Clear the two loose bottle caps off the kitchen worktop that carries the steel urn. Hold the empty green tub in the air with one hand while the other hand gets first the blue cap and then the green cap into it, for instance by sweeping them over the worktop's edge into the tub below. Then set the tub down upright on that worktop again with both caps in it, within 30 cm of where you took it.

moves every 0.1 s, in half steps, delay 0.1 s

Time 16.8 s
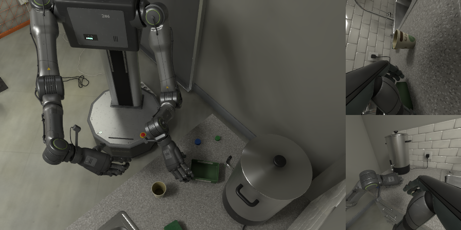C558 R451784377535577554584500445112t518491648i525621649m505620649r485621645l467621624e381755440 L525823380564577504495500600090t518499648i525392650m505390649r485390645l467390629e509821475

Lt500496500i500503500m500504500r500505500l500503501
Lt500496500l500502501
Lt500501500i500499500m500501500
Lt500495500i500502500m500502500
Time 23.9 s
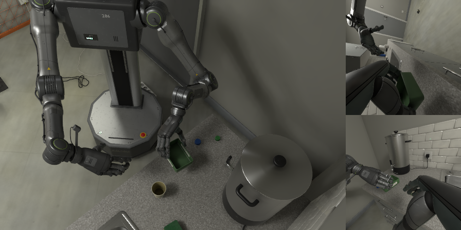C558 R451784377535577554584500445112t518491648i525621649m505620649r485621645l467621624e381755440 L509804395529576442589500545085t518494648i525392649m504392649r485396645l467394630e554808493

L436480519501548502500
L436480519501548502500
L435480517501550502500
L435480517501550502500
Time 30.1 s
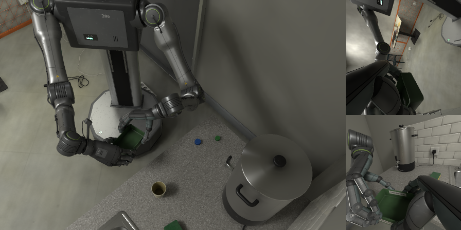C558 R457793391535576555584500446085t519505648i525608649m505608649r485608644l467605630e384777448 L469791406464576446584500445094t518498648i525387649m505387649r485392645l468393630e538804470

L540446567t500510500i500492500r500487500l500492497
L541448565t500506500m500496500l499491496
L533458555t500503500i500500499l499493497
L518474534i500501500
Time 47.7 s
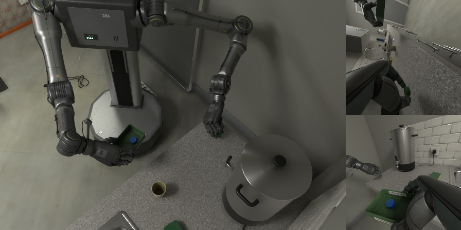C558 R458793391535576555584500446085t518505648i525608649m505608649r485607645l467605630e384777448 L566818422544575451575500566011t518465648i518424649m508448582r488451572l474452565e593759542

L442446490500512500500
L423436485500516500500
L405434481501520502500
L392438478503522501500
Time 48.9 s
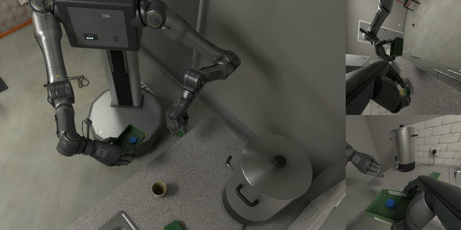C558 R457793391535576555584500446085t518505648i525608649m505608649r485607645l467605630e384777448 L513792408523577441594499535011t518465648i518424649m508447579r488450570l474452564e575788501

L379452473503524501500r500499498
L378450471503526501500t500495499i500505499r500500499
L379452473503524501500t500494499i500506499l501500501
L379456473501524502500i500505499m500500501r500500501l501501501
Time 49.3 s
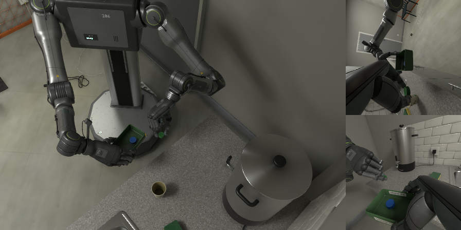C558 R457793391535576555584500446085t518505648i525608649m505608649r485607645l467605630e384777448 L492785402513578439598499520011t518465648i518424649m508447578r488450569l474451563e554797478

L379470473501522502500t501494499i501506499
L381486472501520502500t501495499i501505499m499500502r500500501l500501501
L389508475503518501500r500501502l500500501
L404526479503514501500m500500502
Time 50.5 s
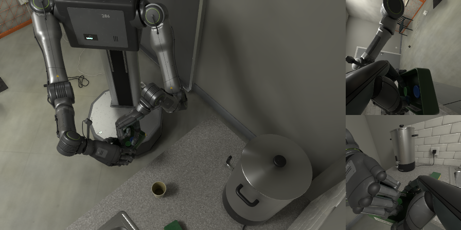C558 R458793391535576555584500446085t518505648i525608649m505608649r485607645l467605630e384777448 L462791394502579439600501504014t518466648i518422650m508447579r488451572l474452564e515812466

Lt500504500i500495500m499500502r500500502l500500502
Li499497500m499501506r500501503l500500503
Lm500501506r500501505l500500503
Lm500501504
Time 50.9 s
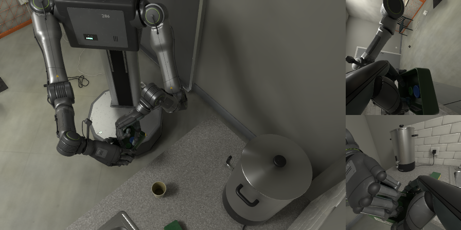C558 R457793391535576555584500446085t518505648i525608649m505608649r485607645l467605630e384777448 L462791394502579439600501504019t518470648i518417650m507449584r488452575l474452567e515812466

L497490504i500501499m500500503l500500502
L497478504r500500502l500500502
L502464508500504500500m500499502
L505456515500510500500
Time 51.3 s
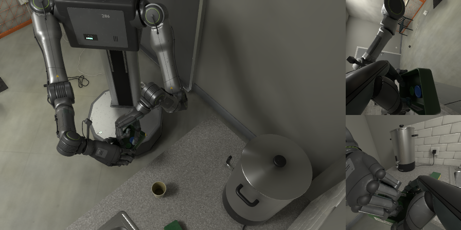C558 R457793391535576555584500446085t518505648i525608649m505608649r485607645l467605630e384777448 L462788395502579439600501503019t518470648i518418649m507449587r488452578l474452569e516810464

L514458525500518500500l501501501
L521466536498528501500m500500501
L528478546498536501500
L531484552498540501500l500501501
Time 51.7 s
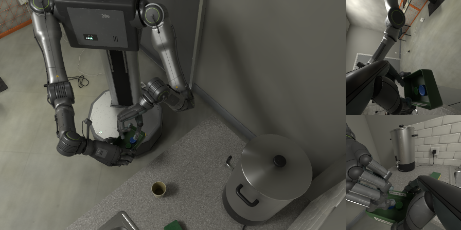C558 R458793391535576555584500446085t518505648i525608649m505608649r485607645l467605630e384777448 L465783400493579439599501489019t518470648i518418649m508449588r488452578l475453570e527804463

L532488554498542501500
L531488552498542501500
L531490552499542503500
L530490550499542503500
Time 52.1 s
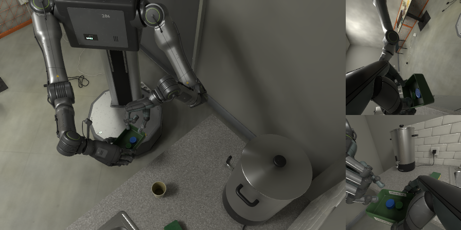C558 R458793391535576555584500446085t518505648i525608649m505608649r485607645l467605630e384777448 L470781409478578441594500465019t518470648i518418649m508449588r488452578l474454571e542798468

L528490546499538503500
L522490538498532501500
L515494528500522500500
L508496516500512500500
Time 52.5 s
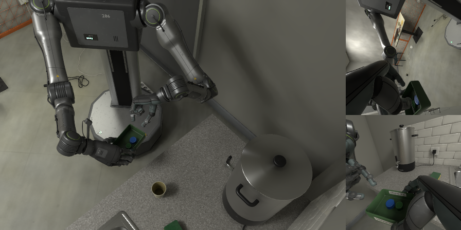C558 R458793391535576555584500446085t518505648i525608649m505608649r485607645l467605630e384777448 L474779415466577446585501448019t518470648i518418649m508449588r488452578l474454571e550794471

hold
hold
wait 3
Rt501518500r500497500 L497500504
hold
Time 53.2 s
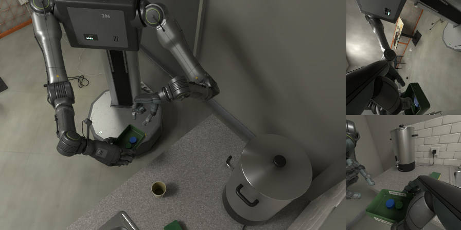C558 R458793391535576555584500446085t518505648i525608649m505608649r485607645l467605630e384777448 L474779416465577447584501446019t518470648i518418649m508449588r488452578l474454571e551794472

hold
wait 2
Lt500505501i500494502m500500505r500500501
Lt500517503i500480503m499498523r499501516l501501505
Lt500531501i503472501m497474549r498487546l501499531
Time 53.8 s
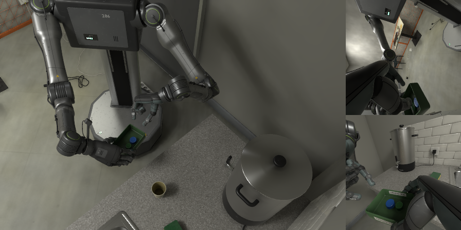C558 R458793391535576555584500446085t519505648i525608649m505608649r485607645l467605630e384777448 L474780416465577447584501446030t518477650i518408651m507449598r488453583l475454572e551794472

Lt500534497i504472498m495436551r495452561l497472554
Lt500525496i506478497m498440532r498423544l491430544
Lm501462508r500448518l488429516
Lm502482500r501476500l496456495
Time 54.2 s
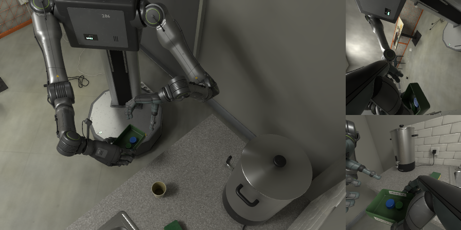C558 R458793391535576555584500446085t519505648i525608649m505608649r485607645l467605630e384777448 L474780416465577447584501446113t517512647i524377649m504385649r485385647l466392628e551794472

Lr500490498
Rt499518500i501491500 Lm500494500l502495498
hold
L496500500t500496501i500502500m500503500r500502500l500501500
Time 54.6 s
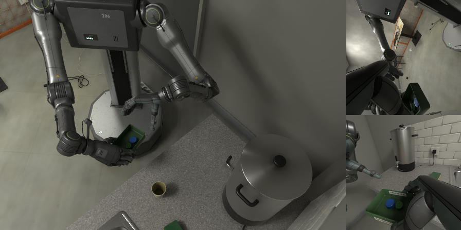C558 R458793391535576555584500446085t518505648i525607649m505608649r485607645l467605630e384777448 L474780416465577447584501446114t517513647i525377649m505375649r485375645l467378623e551794472

L489510492t500493502m500501500l500502501
L482522480499500498500t500490503i500503501m500502501
L472536464501502497500t500499500i501497499m500502500
L465546454t500500499r500501500l500501500
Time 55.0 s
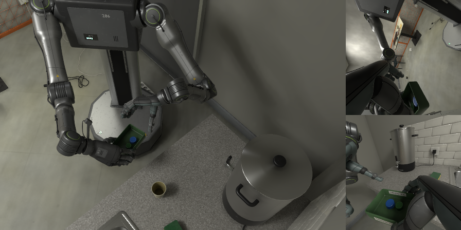C558 R458793391535576555584500446085t518505648i525607649m505608649r485607645l467605630e384777448 L472783413465577447584501445107t518506649i525383651m505378650r485378645l467382625e546797470

L463548453501502497500i500499499m500504500r500504500
L468544460i500499499m500505500
L476532472i500498498r500504500l499497499
L485520483i500496498r500502500
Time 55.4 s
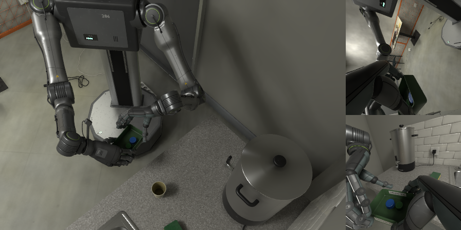C558 R457793390535576555584500446085t518505648i525607649m505608649r485608645l467605630e384777448 L467791405465578448583500445103t518506649i525387651m505384649r485382645l468386627e534804467

L491508491i500491498
L496502497t500502500r500501500
Lt500496501i500496499m500502500r500503500l500502501
Lt501488502i500504501m500504500r500504500
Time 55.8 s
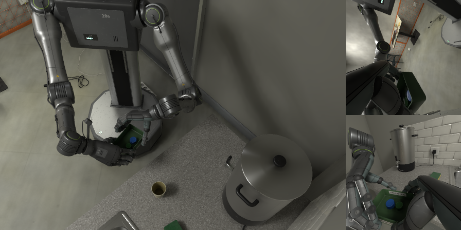C558 R458793391535576555584500446085t518505648i525607649m505608649r485608645l467605630e384777448 L466793404465578447583500445106t518506649i525381650m505384649r485384645l467384626e532804467

Lt501482502i500508502m500506500l500502501
Rt501518500i499491500 Lt500504499i501499499m500502500l500502501
Lt500509498i501493498m500503500r500504500l500504502
Lm500505500l500504502
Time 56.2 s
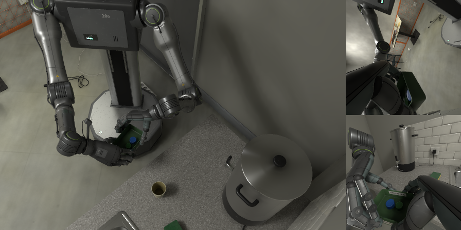C558 R457793391535576555584500446085t518505648i525607649m505608649r485608645l467605630e384777448 L466793404465578447583500445099t518502649i525382650m505389649r485388645l467387628e532804467

Lt500504499r500504500l500504501
Lm500505500r500504500l500504501
Lt500493501i499504501m500501500r500499500l500497499
Lt500485502i499508502m500502500
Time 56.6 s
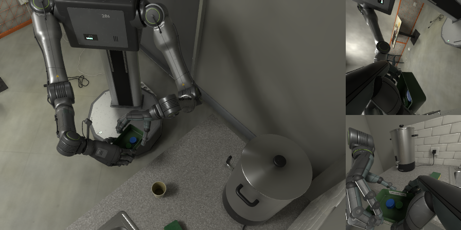C558 R458793391535576555584500446085t519505648i525608649m505608649r485607645l467605630e384777448 L466793404465578447583500445100t518504648i525379649m505393649r486393645l468395630e532804467

Lt500480502i499511503m500504500
Lt500485501
Lt500487500i500506500m500507499r500501500l500501500
hold
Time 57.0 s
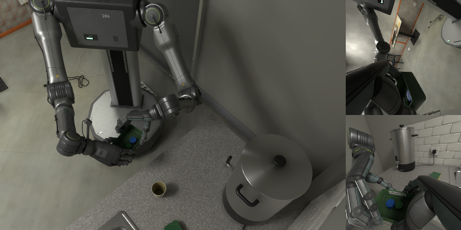C558 R457793391535576555584500446085t518505648i525607649m505608649r485607645l467605630e384777448 L466793404465578447583500445088t518496649i524387651m505393649r485390645l467389628e532804467

Li500503500
Lt500486500m500509499r500502500l500501501
Li500501500m500510499
hold
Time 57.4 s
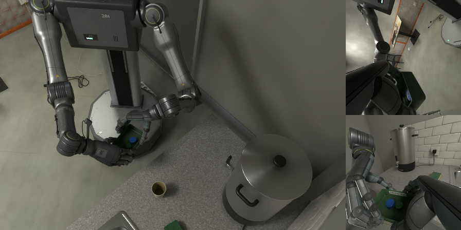C558 R457793391535576555584500446085t518505648i525607649m505608649r485607645l467605630e384777448 L466793404465578447583500445087t518496649i524390651m505393649r485392645l467391629e532804467

Lr500501500
Rt500518500 Lt500485500
Rt500508501i500496501m500498500r500499500 Lr500501500
R496498502t500499500i500501500m500501500r500501500
Rl500501500
R496498502m500501500r500501500
Rt499500500i500501500m500501500r500501500l500501500
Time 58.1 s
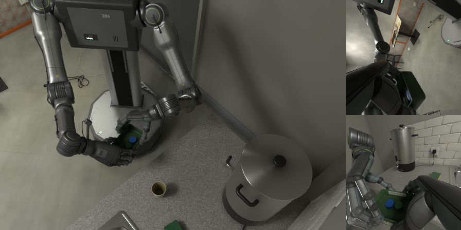C558 R457793390535576555584500446089t519502648i525609649m505609649r485608645l467607630e384777448 L466793404465578447583500445086t519495649i524390651m505392649r486394645l467391629e532804467

Rt500499500i500502500m500502500r500502500l500502499 Lt498486500i501502500m500511499l500501500
R495488498t500495500i500506500m500505500r500506500l500505498 L502498510
R488476488t500491500i500508500m500508500r500509500l500509497 L509498520
R478460482t500490500i500509500m500510500r500510500l500509497 L520500528499496498500
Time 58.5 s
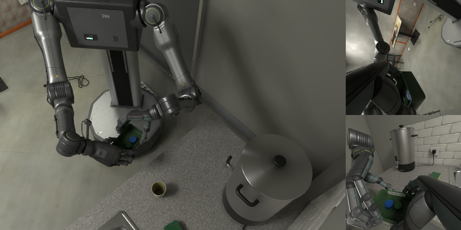C558 R457792389535576555584500446100t518496648i525615649m505614649r485615645l468610628e383775447 L467793405465578447583500445086t519495649i525390651m505392649r486394645l467392629e533805468

R470448479l499509496 L529502533500490500500
R462444494t500498500m500503500l499506497 L531506529500480500500
R456448519 L533508520500472500500
R451460545 L532510507500462500500
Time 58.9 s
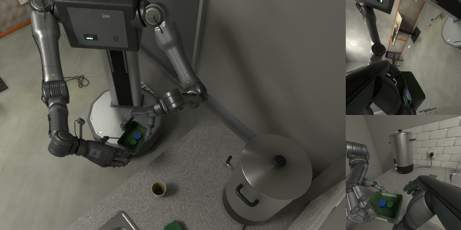C558 R451783387535576555584500446112t518491648i525621649m505621649r485621645l467618625e380771444 L472794409471578444588500453086t519495649i525390651m505392649r486394645l467392629e541805474

R446468565 L531510496498456501500
R453476569 L530510488498454501500
R460482561 L531512486497452499500
R474488543 L531512486499452498500
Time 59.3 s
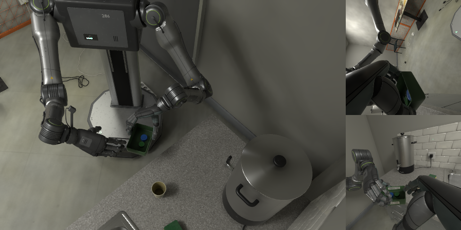C558 R443778397536576554584499445112t518491648i525621649m505621649r485621645l467618625e375782448 L479796407487578438598500479086t518495649i525390651m505392649r486394645l467392629e546807481

L531512486499452498500
R494496511 L528510485498452501500
L530512484498452501500
R497498504 L528512485497452499500
